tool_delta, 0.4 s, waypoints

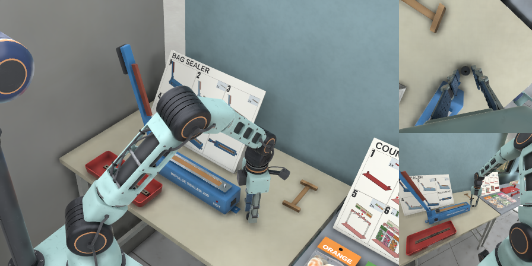R 173 1108 1017, -1 100 0, 15 0 -99, 37. Base. Camera 1143, 1 62 78, 100 -1 0

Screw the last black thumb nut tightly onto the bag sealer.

R500500511500500500500
